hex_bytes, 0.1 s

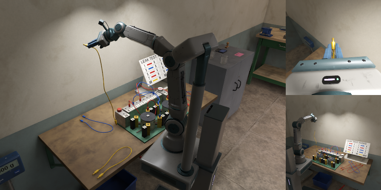R -306 453 1309, -87 46 18, 6 -27 96, 12. Base. Camera 1094, 1 52 86, 100 -1 0

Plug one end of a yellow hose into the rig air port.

800800800800800800FFF800800800
